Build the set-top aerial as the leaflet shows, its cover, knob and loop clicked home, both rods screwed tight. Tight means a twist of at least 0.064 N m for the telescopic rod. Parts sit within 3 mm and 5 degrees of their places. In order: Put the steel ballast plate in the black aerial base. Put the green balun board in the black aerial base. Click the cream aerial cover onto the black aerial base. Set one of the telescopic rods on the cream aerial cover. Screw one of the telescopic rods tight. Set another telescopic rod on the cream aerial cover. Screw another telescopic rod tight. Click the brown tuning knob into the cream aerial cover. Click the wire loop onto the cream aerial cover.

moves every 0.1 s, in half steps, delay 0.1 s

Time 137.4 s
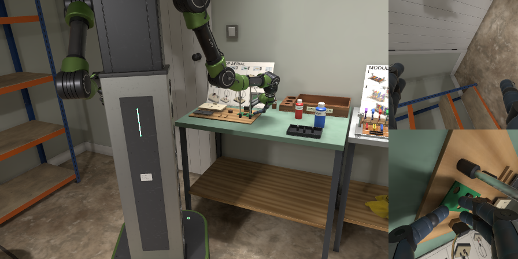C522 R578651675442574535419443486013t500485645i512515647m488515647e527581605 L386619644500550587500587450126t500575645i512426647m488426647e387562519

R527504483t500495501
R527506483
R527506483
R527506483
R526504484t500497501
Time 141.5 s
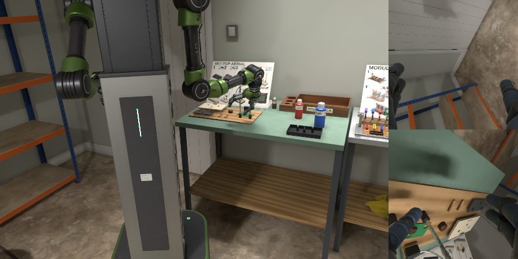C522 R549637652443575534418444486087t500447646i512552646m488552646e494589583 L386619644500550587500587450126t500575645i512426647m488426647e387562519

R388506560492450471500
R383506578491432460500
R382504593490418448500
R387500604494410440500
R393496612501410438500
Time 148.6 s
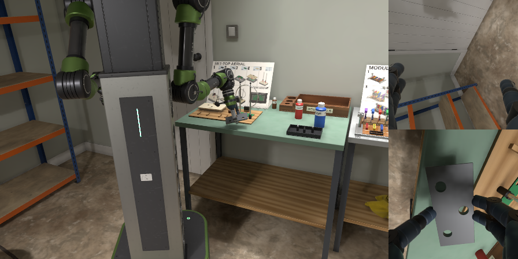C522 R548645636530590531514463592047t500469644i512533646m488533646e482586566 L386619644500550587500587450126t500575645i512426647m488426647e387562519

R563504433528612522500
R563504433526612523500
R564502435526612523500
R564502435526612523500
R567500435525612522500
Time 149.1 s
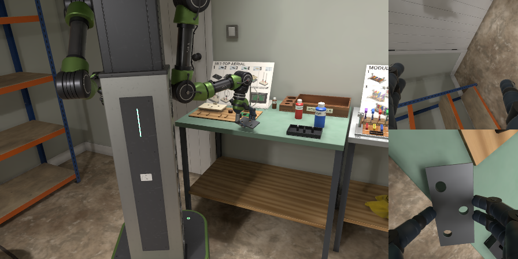C522 R561647622537590521580457543047t500469644i512533646m488533646e480587575 L386619644500550587500587450126t500575645i512426647m488426647e387562519

R568500437525612522500
R571498438525612522500
R571498438525612522500
R573496436525612522500
R575494437523612523500
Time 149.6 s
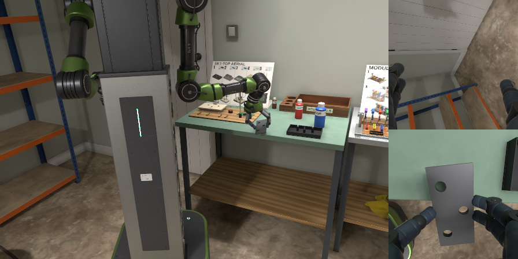C522 R576647608534594509588471463047t500469644i512533646m488533646e487588583 L386619644500550587500587450126t500575645i512426647m488426647e387562519

R578492437521612522500
R580492436519612523500
R584490436517612525500
R589488435515614524500
R595486433513612525500
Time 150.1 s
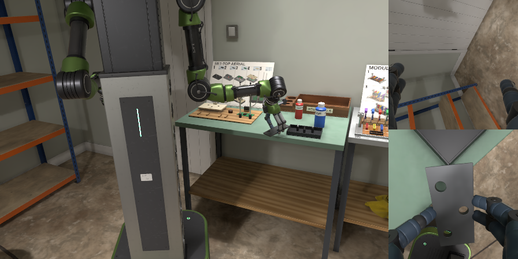C522 R592647595521598500535493407047t500469644i512533646m488533646e501589584 L386619644500550587500587450126t500575645i512426647m488426647e387562519

R602484430510608525500
R605480431506594523500
R601478436503570518500t500538485
R585480447501544512500
R564484459500522507500
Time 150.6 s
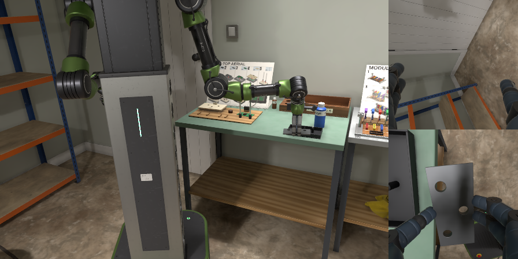C522 R613644580502600499464500407047t500469644i512533646m488533646e521586580 L386619644500550587500587450126t500575645i512426647m488426647e387562519

R539486475
R518490487
hold
hold
hold
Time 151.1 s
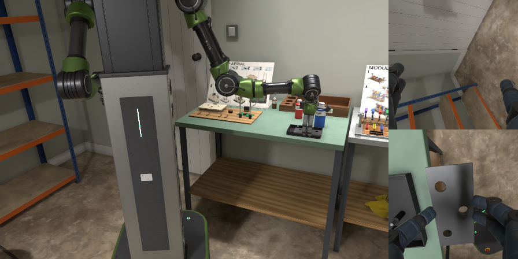C522 R622643575498600499455498411047t500469644i512533646m488533646e530582577 L386619644500550587500587450126t500575645i512426647m488426647e387562519

hold
hold
R497496502
hold
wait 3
R500492514
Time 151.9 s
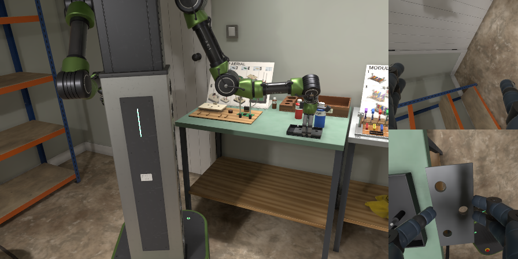C522 R622643575499600499455498411047t500469644i512533646m488533646e530582577 L386619644500550587500587450126t500575645i512426647m488426647e387562519

R505488531
R513482564
R520476594497502500500
R527472618
R528476630
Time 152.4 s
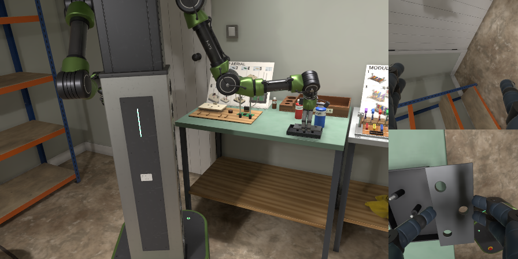C522 R624640586498600498455498411047t500469644i512533646m488533646e531582580 L386619643500550587500587450126t500575645i512426647m488426647e387562519

R525496615
R518518588
R510534552500500500500
R503534525
R500522507
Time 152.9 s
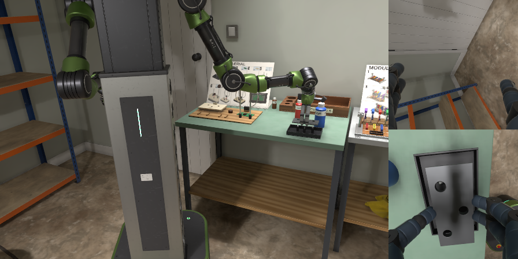C522 R629642605498600497455496411047t500469644i512533646m488533646e536580586 L386619644500550587500587450126t500575645i512426647m488426647e387562519

R498510501
hold
hold
hold
R497504500499500498500 L497500500
R497510500
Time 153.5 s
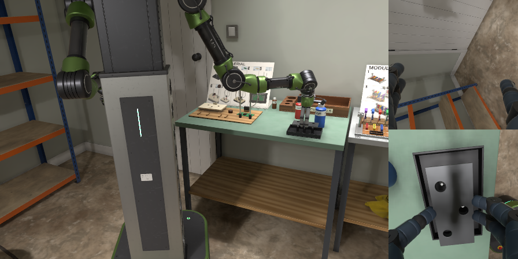C522 R629645605498600497455497411047t500469644i512533646m488533646e536580587 L386619644500550587500587450126t500575645i512426647m488426647e387562519

R497518500
R497518500
R497518500
R497518500
R499518498
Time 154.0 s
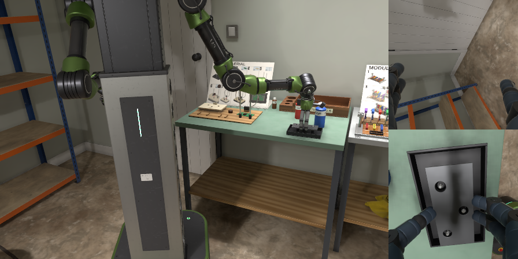C522 R629649605499600497455496411047t500469644i512533646m488533646e536580587 L386619644500550587500587450126t500575645i512426647m488426647e387562519

R500516500
hold
hold
R497498500
hold
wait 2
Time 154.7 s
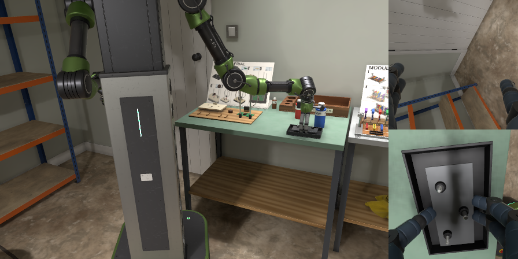C522 R629652605499600497455497411047t500469644i512533646m488533646e537580587 L386619644500550587500587450126t500575645i512426647m488426647e387562519

R497488500t500529491i500473492m500473492
R497476500t500510498i500490498m500490498
R498456501t500499500i500501500m500501500
R498440501t500498500i500502500m500502500
R498442501t500498500i500504500m500504500
R497454500t500497500i500503500m500503500
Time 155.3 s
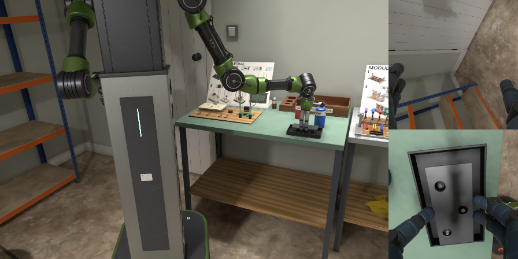C522 R629647605499600497455497411051t500466645i512534646m488534646e536580587 L386619644500550587500587450126t500575645i512426647m488426647e387562519

R499474498
hold
Rt500498500
Rt500499501
hold
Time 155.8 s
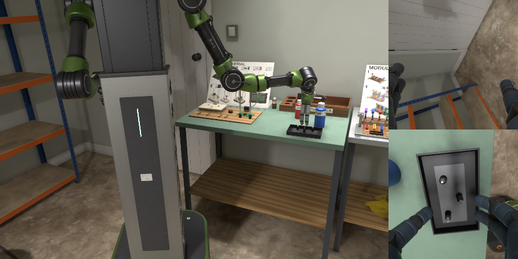C522 R629641605499600497455497411056t500463645i512536646m488537646e536580587 L386619644500550587500587450126t500575645i512426647m488426647e387562519

hold
R490494510t500508500i500492500m500492500
R483492522t500512500i500488500m500488500
R468486542t500512500i500488500m500488500
R460484558t500505499i500496500m500496500
R452486568503494500500t500518494i500487496m500487496
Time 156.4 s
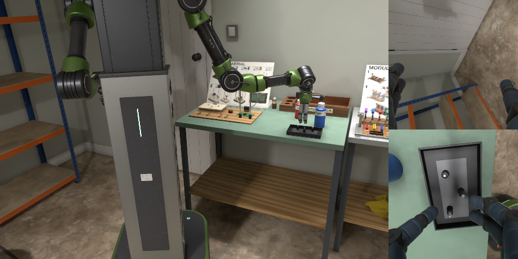C522 R627640608499600497455497411037t500472646i512527647m488527647e534581587 L386619644500550587500587450126t500575645i512426647m488426647e387562519

R453488575508486501500t500505499i500497500m500497500
R448492586515470504500t500515495i500488497m500488497
R446494600522458507500t500493503i500503502m500503502
R441498610527444510500
R438498617529438514500
